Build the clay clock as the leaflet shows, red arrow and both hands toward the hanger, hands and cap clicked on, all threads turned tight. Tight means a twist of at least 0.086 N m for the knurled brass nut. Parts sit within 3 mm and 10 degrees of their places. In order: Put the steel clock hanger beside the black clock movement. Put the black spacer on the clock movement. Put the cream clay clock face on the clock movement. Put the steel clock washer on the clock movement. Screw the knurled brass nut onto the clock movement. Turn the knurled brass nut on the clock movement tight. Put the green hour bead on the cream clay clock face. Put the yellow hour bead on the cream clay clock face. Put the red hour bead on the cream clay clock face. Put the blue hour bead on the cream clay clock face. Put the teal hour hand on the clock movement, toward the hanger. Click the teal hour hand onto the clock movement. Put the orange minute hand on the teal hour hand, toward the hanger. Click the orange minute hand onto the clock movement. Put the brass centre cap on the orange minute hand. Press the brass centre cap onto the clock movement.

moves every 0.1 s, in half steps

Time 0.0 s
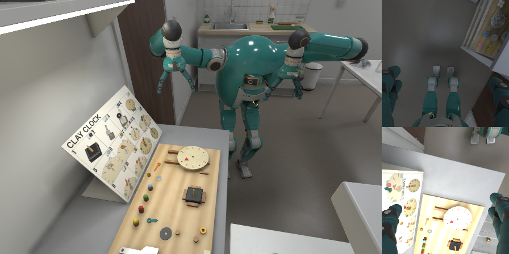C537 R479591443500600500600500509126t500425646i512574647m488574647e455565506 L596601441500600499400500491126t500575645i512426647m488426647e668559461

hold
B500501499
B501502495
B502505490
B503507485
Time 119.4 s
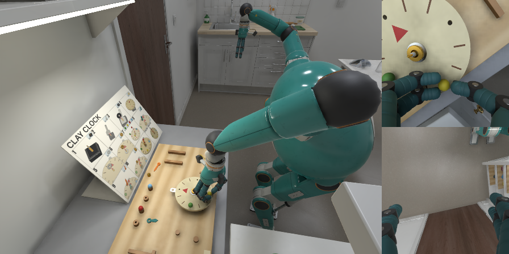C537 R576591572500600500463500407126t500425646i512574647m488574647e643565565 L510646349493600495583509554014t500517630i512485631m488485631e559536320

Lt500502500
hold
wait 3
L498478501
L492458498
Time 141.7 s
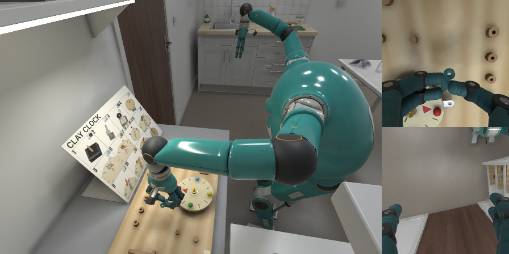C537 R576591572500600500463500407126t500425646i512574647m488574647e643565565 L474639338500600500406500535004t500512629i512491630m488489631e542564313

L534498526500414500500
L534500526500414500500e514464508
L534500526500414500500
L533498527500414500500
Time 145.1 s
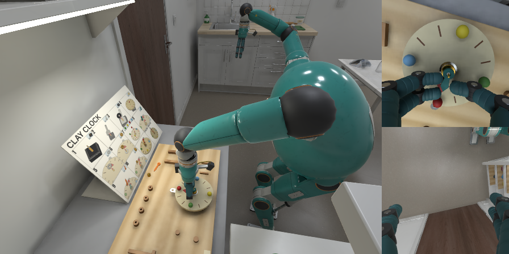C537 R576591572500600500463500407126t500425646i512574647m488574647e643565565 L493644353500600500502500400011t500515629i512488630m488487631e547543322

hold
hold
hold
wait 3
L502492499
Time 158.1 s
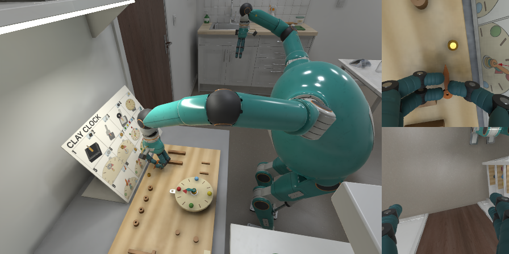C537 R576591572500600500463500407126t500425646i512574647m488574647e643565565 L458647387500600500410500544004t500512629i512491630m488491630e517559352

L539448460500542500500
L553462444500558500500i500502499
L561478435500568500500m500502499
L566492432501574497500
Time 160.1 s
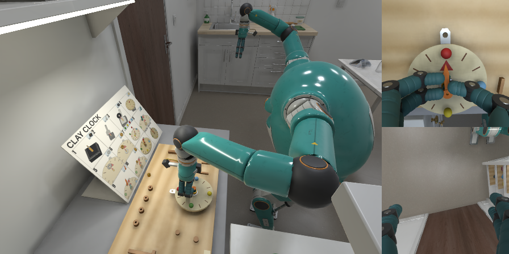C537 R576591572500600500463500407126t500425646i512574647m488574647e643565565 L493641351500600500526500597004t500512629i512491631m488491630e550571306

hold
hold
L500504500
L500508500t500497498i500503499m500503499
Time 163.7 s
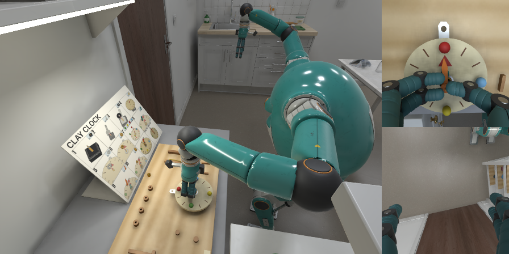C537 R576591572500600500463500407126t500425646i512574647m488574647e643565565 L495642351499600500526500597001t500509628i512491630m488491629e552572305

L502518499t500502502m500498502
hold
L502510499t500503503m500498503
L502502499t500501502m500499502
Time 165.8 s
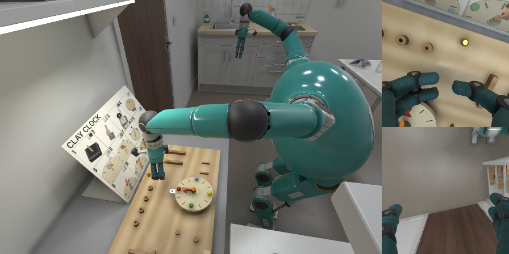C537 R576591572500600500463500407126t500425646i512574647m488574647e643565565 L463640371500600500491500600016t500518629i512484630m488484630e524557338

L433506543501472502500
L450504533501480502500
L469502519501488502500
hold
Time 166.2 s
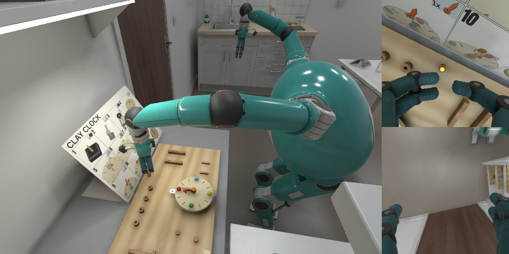C537 R576591572500600500463500407126t500425646i512574647m488574647e643565565 L452641378500600500476500597016t500518629i512484630m488484630e517560352

L498502501498498501500
hold
L500500500500500500500
L500508496
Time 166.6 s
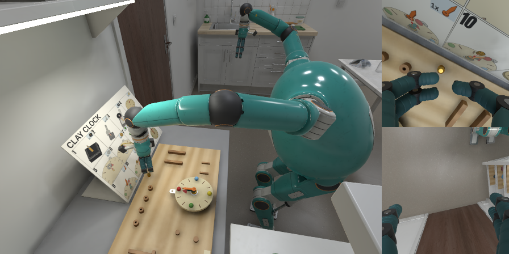C537 R576591572500600500463500407126t500425646i512574647m488574647e643565565 L451641378500600500474500597016t500518629i512484630m488484630e517560352

L497526490
L495542489
L498550492
L501546497
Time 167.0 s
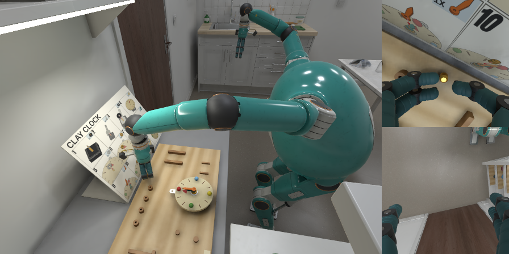C537 R576591572500600500463500407126t500425646i512574647m488574647e643565565 L451648377500600500474500597016t500518629i512484630m488484630e516563353

L500530500
L500514500
hold
L500502500
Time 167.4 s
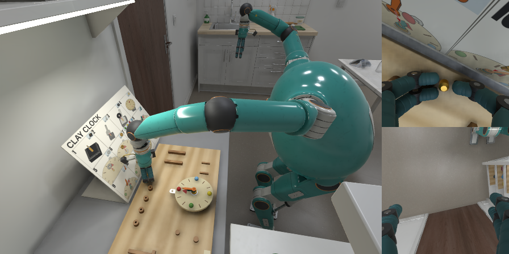C537 R576591572500600500463500407126t500425646i512574647m488574647e643565565 L451653377500600500475500597016t500518629i512484630m488484630e515565353

Lt500496500i500504500m500504500
Lt500495500i500505500m500505500
hold
Lt500496500i500505500m500505500
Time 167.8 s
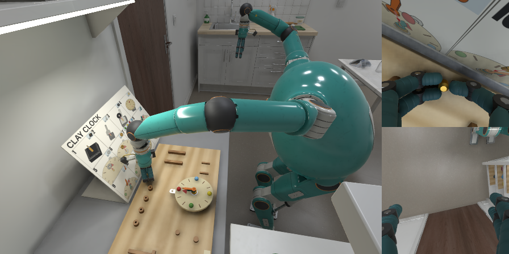C537 R576591572500600500463500407126t500425646i512574647m488574647e643565565 L450653377500600500475500597008t500513629i512488630m488488630e515565353

Li500505500m500505500
Lt500502500i500505500m500499500
Lt500500499i500500499m500500499
Lt500498498i500500499m500502499
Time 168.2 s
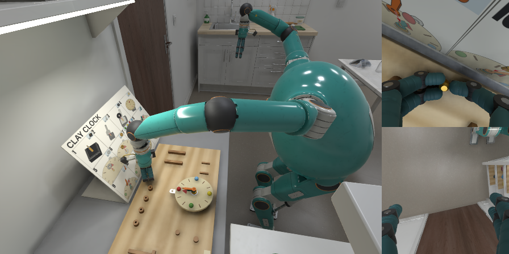C537 R576591572500600500463500407126t500425646i512574647m488574647e643565565 L451653376500600500475500597006t500513629i512491630m488489630e515565353

Lm500502499
L500504500t500498500
L500506500t500498500i500501500
hold
Lm500502500
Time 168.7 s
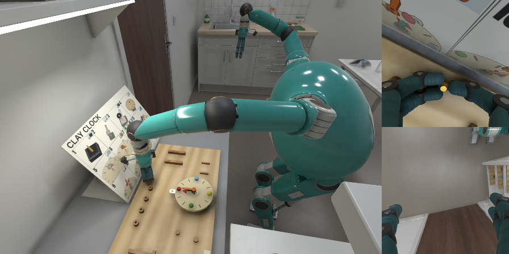C537 R576591572500600500463500407126t500425646i512574647m488574647e643565565 L450654376500600500475500597005t500512629i512491630m488490630e515565353

Lt500498499
Li500502499m500503499
hold
L500498500
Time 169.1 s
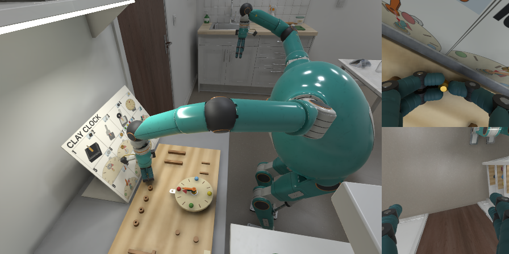C537 R576591572500600500463500407126t500425646i512574647m488574647e643565565 L450654376500600500475500597004t500512629i512491630m488490630e515565353

L500488500
L502472499
L507456496
L524444485500502500500
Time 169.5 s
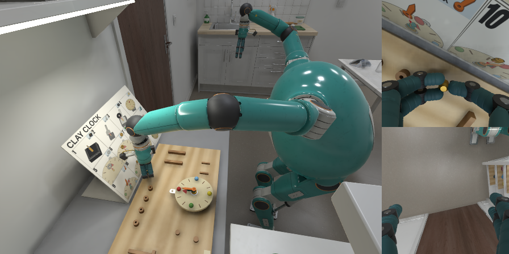C537 R576591572500600500463500407126t500425646i512574647m488574647e643565565 L452647376500600500475500597004t500512629i512491630m488490630e516562352

L546442472500506500500e538462435
L568456461500508500500e550470413
L581476453499508498500e557486405
L586490452499508498500e560504403
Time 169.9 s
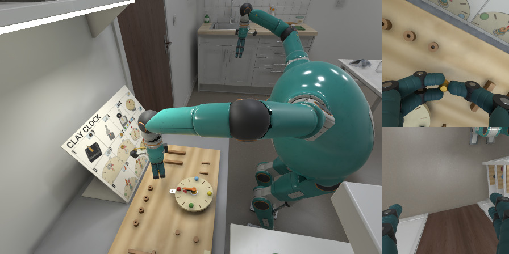C537 R576591572500600500463500407126t500425646i512574647m488574647e643565565 L467639367499600500480500598004t500512629i512491630m488490630e526556335

L589498453500510500500
L589502453499510498500
L587500451501510497500
L581500456501508497500
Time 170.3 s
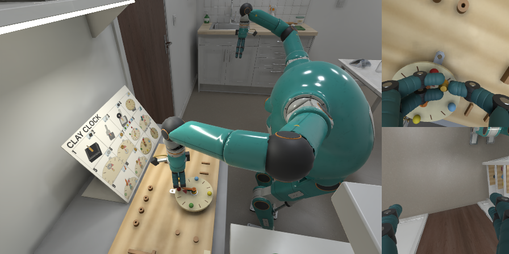C537 R576591572500600500463500407126t500425646i512574647m488574647e643565565 L486639357499600500487500599004t500512629i512491630m488490630e541563314

L572500461499508498500
L552500470499508498500
L535500481
L518500491
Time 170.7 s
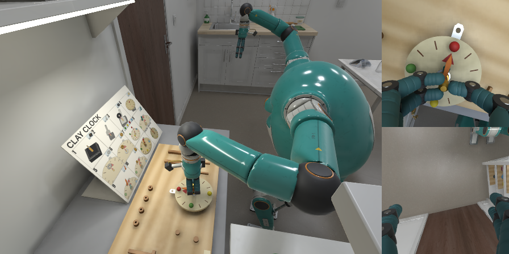C537 R576591572500600500463500407126t500425646i512574647m488574647e643565565 L496639352500600500491500600004t500512629i512491630m488490630e552574304

L505500497
hold
hold
L500506500
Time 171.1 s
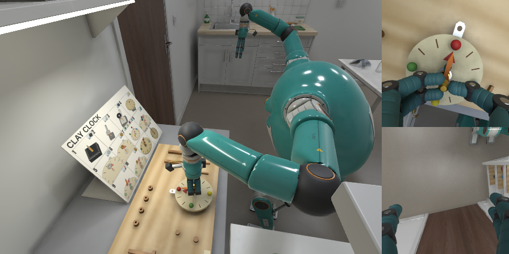C537 R576591572500600500463500407126t500425646i512574647m488574647e643565565 L496639352500600500491500600004t500512629i512491630m488490630e553574304

L500512500
L500512500500502500500
L500508500
L500504500
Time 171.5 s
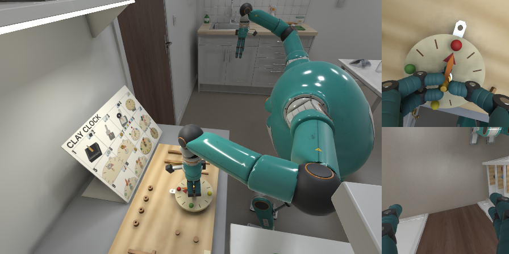C537 R576591572500600500463500407126t500425646i512574647m488574647e643565565 L496641352500600500492500600004t500512629i512491630m488490630e552574304

hold
hold
Lt500499500i500501500m500501499
Lt500500501i500500501m500500501
Lt500502500i500498500m500498500
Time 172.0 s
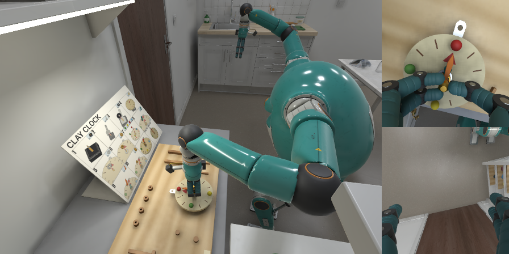C537 R576591572500600500463500407126t500425646i512574647m488574647e643565565 L496641352500600500492500600005t500512629i512491630m488490630e552574304

Lt500503500i500497500m500497500
Lt500504500i500496500m500496500
hold
Li500497500m500497500
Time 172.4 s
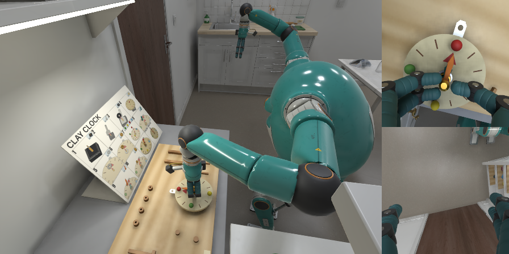C537 R576591572500600500463500407126t500425646i512574647m488574647e643565565 L496641352500600500492500600012t500516629i512487630m488486630e552574304

Li500497500
Lm500498500
hold
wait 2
L500490500
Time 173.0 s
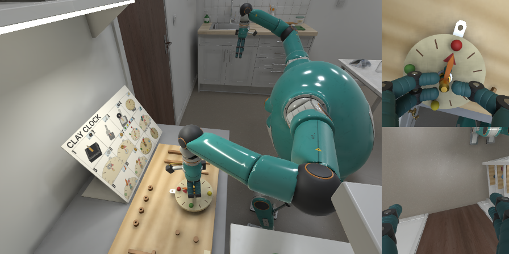C537 R576591572500600500463500407126t500425646i512574647m488574647e643565565 L496641352500600500492500600015t500517629i512484630m488484630e552574304

L499480498
L502482492
L503490482
L503496477
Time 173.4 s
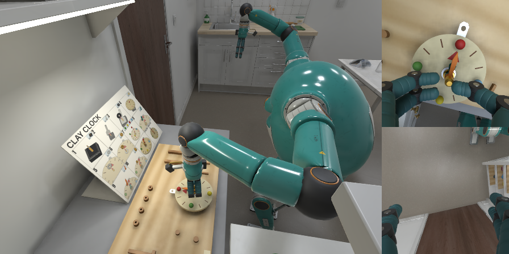C537 R576591572500600500463500407126t500425646i512574647m488574647e643565565 L496638350500600500492500600015t500517629i512484630m488484630e554576303

L502500480
L503504489
L502508496
L500510500
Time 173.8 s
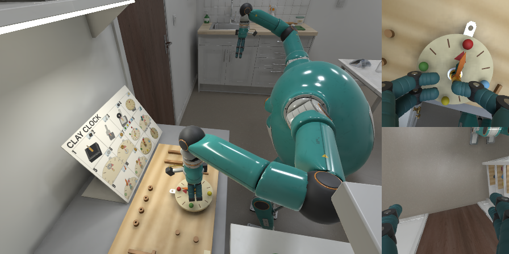C537 R576591572500600500463500407126t500425646i512574647m488574647e643565565 L497638347500600500492500600015t500516629i512484630m488484630e556577302

L500512500
L499514498t500501501
L501516497t500502502
Lt500503503
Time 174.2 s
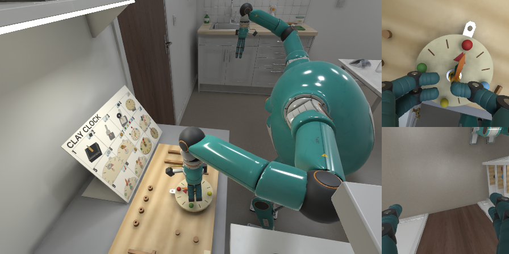C537 R576591572500600500463500407126t500425646i512574647m488574647e643564565 L497639347500600500492500600014t500515626i512484630m488484630e556577302

Lt500503505
L501504497t500504505
L501498497t500506506i500498500m500498500
L501492497
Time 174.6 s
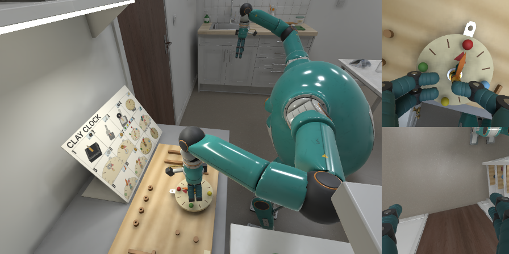C537 R576591572500600500463500407126t500425646i512574647m488574647e643565565 L497638347500600500492500600016t500517629i512484630m488483630e556577302

L501490502t500509504i500495500m500496500
L499490517t500508503
L497492530t500502499
L497496523t500498497
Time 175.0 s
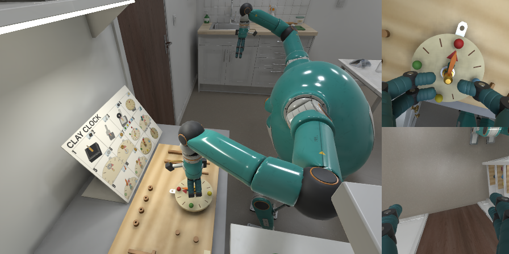C537 R576591572500600500463500407126t500425646i512574647m488574647e643565565 L496637351500600500492500600027t500524632i512479630m488480630e554576303

hold
hold
hold
L500486500t500504500i500496501m500495501
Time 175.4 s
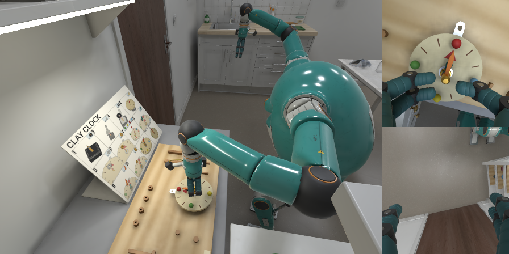C537 R576591572500600500463500407126t500425646i512574647m488574647e643565565 L496636351500600500492500600025t500522630i512479630m488480630e553575303

L500474500i500496500m500495500
L500462500t500511501i500488502m500487502
L500456500t500512507i500482513m500481513
L500452500t500518515i500484515m500484515
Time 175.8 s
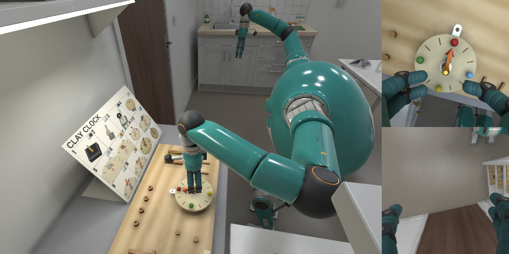C537 R576591572500600500463500407126t500425646i512574647m488574647e643565565 L496628351500600500492500600053t500534634i512464639m488463639e553575303

L500450500t500515514
L499450503i500494505m500494505
L498450501
L500454500
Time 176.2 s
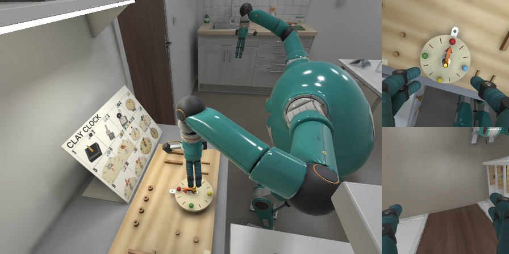C537 R576591572500600500463500407126t500425646i512574647m488574647e643565565 L496617351500600500492500600075t500547646i512455646m488455647e552574304

L500458500
L500466500
L500474500
hold
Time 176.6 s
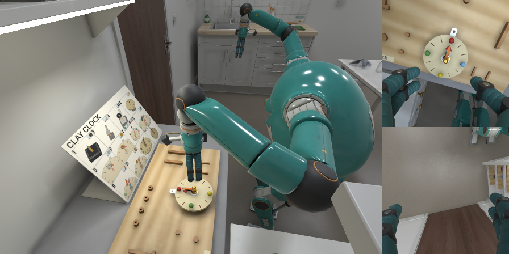C537 R576591572500600500463500407126t500425646i512574647m488574647e643565565 L496611351500600500492500600075t500547646i512455647m488454647e551573305

L500496500
hold
hold
hold
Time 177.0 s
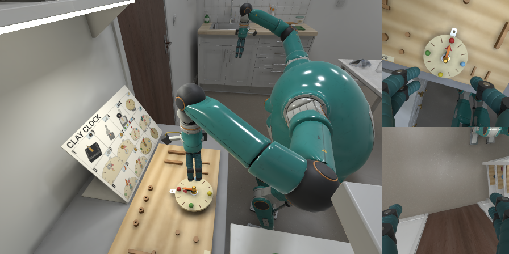C537 R576591572500600500463500407126t500425646i512574647m488574647e643565565 L496610351500600500492500600075t500547646i512455647m488454647e551573305

hold
hold
hold
hold
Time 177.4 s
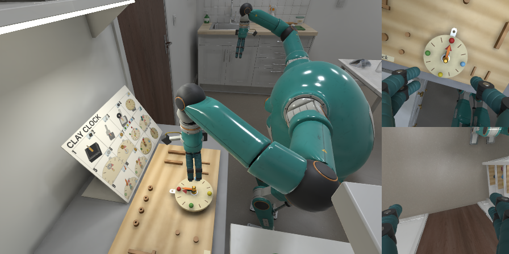C537 R576591572500600500463500407126t500425646i512574647m488574647e643565565 L496610351500600500492500600075t500547646i512455647m488454647e551573305

done
